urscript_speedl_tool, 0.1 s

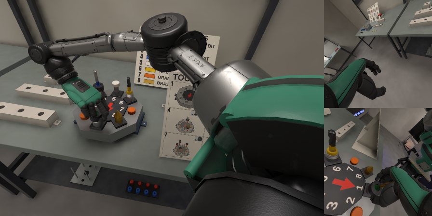R -196 390 390, -2 100 1, 91 2 -41, 43, tips 15 17 125, 24 76 126, 7 76 125, -10 41 66, -21 39 59. L -576 219 -143, 0 100 -2, 78 -1 -62, 43, tips 15 -17 125, 24 -76 125, 6 -76 125, -10 -41 66, -22 -39 59. Base. Head -51 38. Camera 511, 5 66 75, 100 -8 0

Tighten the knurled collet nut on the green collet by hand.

speedl(in_tool([0.000, 0.000, 0.000, 0.00, 0.00, 0.00]), a=5) # right
rq_move(141) # right
set_thumb([0.000, 0.000, 0.000]) # right
set_index([0.000, 0.000, 0.000]) # right
set_middle([0.000, 0.000, 0.000]) # right
set_ring([0.000, 0.000, 0.000]) # right
set_little([0.000, 0.000, 0.000]) # right
speedl(in_tool([0.000, 0.000, 0.000, 0.00, 0.00, 0.00]), a=5) # left
rq_move(140) # left
set_thumb([0.000, 0.000, 0.000]) # left
set_index([0.000, 0.000, 0.000]) # left
set_middle([0.000, 0.000, 0.000]) # left
set_ring([0.000, 0.000, 0.000]) # left
set_little([0.000, 0.000, 0.000]) # left
set_base([0.000, 0.000, 0.00])
set_head([0.00, 0.00])
